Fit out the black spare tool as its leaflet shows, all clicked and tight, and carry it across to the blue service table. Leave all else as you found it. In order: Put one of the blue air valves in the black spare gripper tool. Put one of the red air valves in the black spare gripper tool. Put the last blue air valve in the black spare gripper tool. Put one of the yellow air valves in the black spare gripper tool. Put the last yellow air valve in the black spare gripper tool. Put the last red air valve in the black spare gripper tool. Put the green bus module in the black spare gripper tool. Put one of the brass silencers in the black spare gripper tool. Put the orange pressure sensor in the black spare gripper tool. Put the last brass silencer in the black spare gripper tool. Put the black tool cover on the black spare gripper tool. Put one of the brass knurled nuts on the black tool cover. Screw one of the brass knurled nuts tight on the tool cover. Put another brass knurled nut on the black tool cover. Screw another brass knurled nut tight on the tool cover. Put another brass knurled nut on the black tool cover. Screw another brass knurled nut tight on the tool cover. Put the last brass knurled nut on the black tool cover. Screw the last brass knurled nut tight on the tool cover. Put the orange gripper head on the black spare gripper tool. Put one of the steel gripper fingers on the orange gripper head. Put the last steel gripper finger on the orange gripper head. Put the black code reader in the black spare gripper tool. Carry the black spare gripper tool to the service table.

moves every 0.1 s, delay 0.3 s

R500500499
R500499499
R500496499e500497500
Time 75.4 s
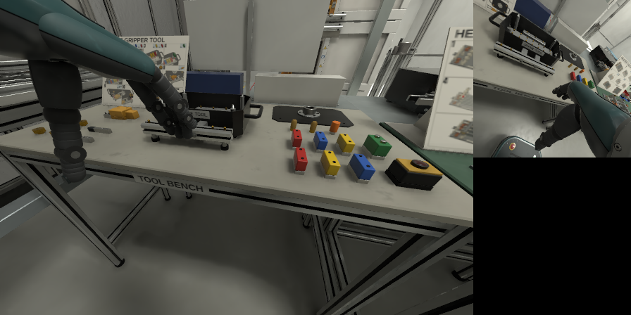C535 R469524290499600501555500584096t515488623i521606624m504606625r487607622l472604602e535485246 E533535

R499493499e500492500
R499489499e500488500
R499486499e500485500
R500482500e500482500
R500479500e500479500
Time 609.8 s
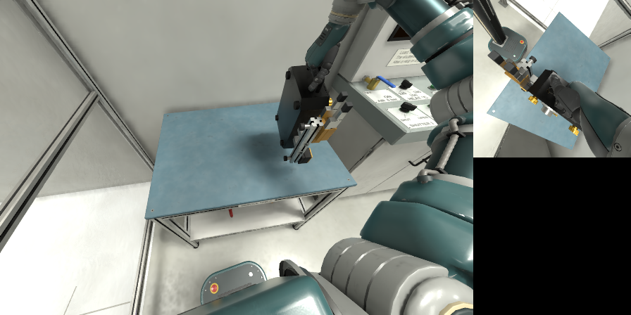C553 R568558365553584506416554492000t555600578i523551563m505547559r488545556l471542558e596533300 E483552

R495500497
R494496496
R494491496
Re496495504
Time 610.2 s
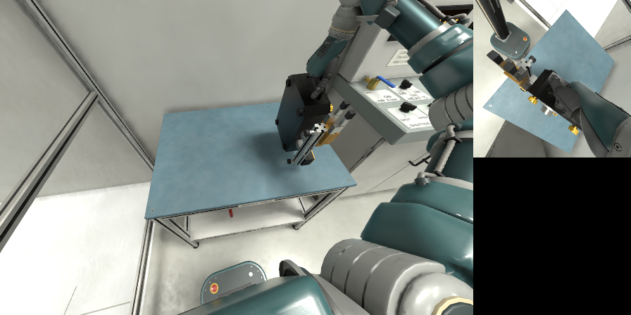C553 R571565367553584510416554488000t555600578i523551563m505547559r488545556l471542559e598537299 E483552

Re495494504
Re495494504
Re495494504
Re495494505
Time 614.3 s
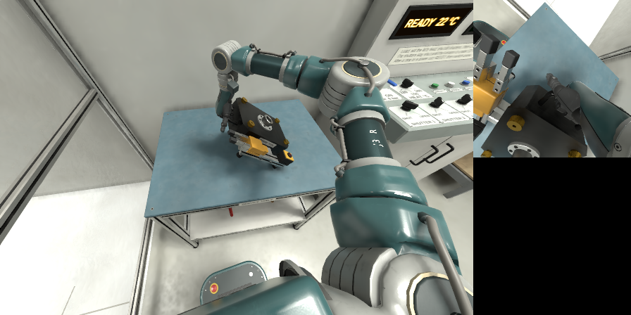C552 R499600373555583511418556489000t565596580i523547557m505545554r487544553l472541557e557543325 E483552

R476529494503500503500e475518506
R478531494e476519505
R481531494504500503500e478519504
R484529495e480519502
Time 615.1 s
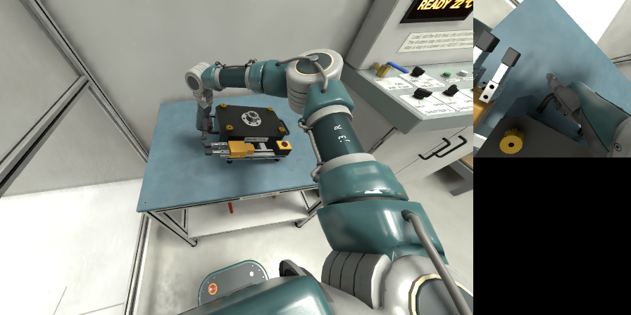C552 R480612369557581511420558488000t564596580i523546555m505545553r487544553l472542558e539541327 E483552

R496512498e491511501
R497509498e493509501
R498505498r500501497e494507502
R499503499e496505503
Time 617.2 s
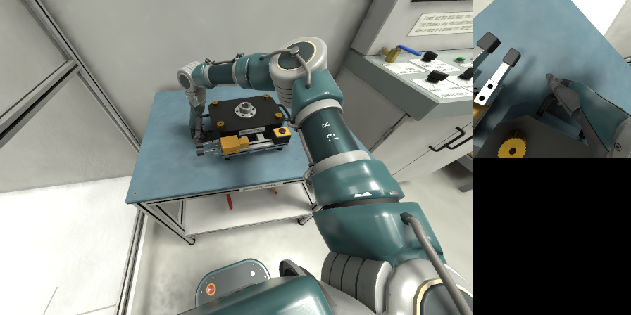C552 R474611369556582509419557487000t564596580i524581605m505575609r486576605l469565590e531536327 E483552

R501496497
R500497498m500496499
R498497498500500500500m500493499
R489498497
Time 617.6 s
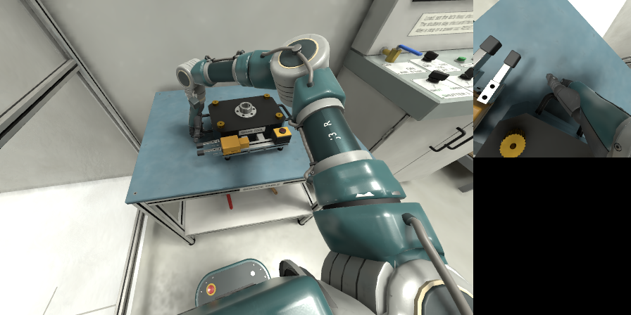C552 R474609369556582509419557487000t564596580i523581605m505591612r486578606l468569591e531535326 E483552

R480495495e484510500
R474485494
R474472495
R482459497
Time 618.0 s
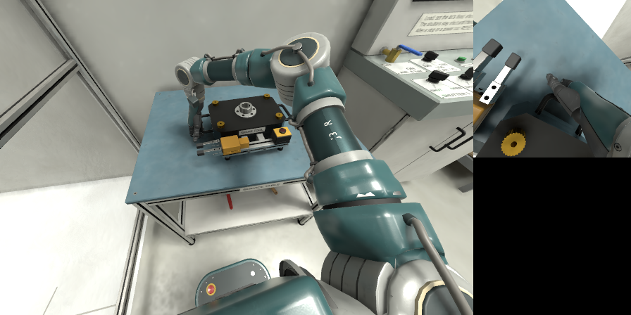C552 R473608368556582509419557487000t564596580i523581605m505585611r486578606l468569591e530535326 E483552

R491454496
R499453492e500477494
R503457485e506474493
R507465474
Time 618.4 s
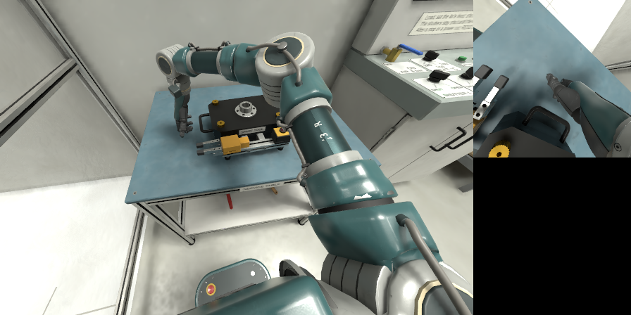C552 R464597367556582509419557487000t564596580i523581605m505584611r486578606l468569591e523534324 E483552

R511473464
R513476459
R513478458e527478493
R513479457e524479491
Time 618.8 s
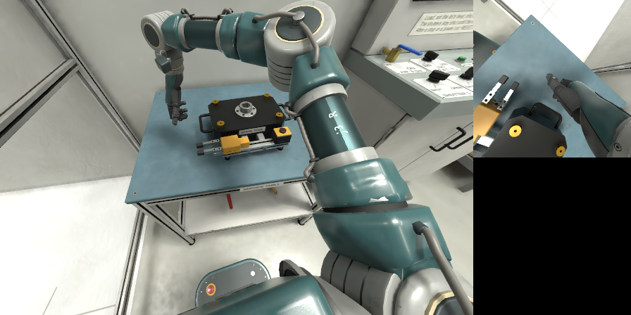C552 R465580361556582509419557487000t564596580i523581605m505584611r486578606l468569591e527523322 E483552

R513480457e523481490
R513481458e522484490
R512481461e519485490
R510484467e515488492
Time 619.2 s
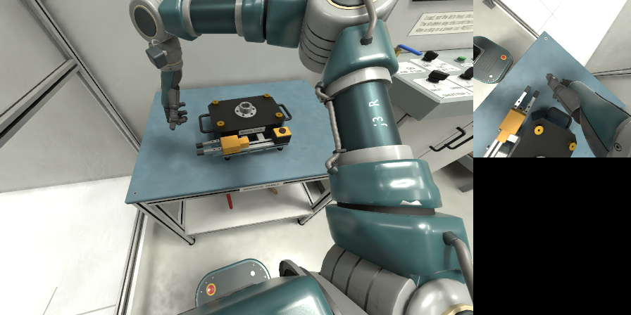C552 R470572345556582510419557487000t564596580i523581605m505584611r486578606l468569591e538514319 E483552

R507487475e511492494
R503493486e505496497
hold
hold
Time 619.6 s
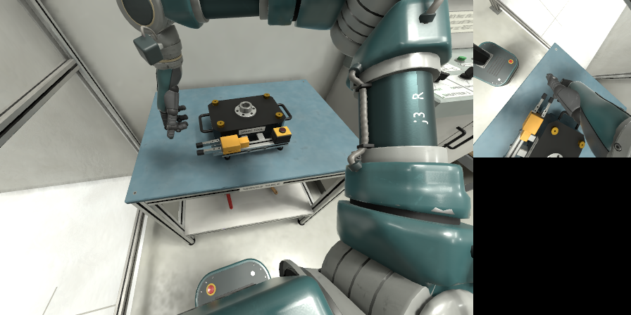C552 R475564329556582510419557487000t564596580i523581605m505584611r486578606l468569591e546507315 E483552

hold
hold
hold
hold
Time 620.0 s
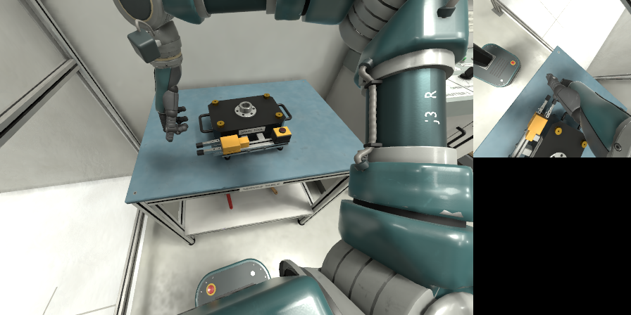C552 R476563326557582509419557487000t564596580i523581605m505584611r486578606l468569591e548506314 E483552

hold
hold
hold
hold
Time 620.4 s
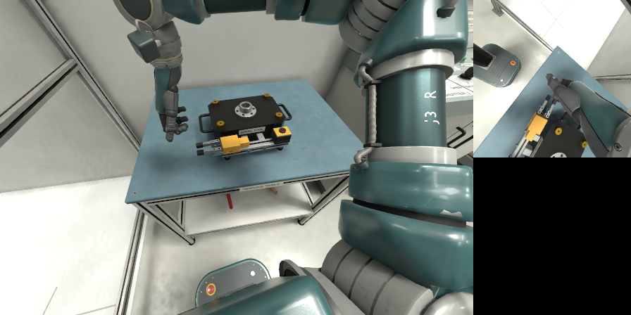C552 R476563326557582509419557487000t564596580i523581605m505584611r486578606l468569591e548506314 E483552

hold
hold
hold
hold
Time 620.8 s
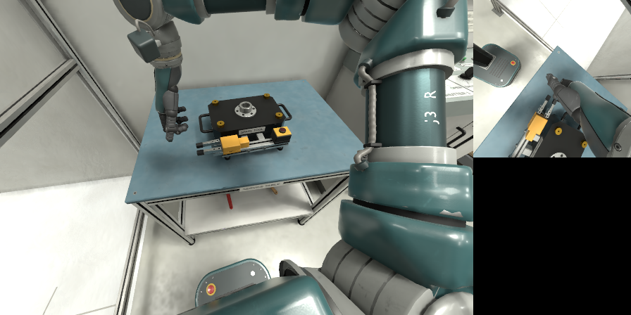C552 R476563326557582509419557487000t564596580i523581605m505584611r486578606l468569591e548506314 E483552

done
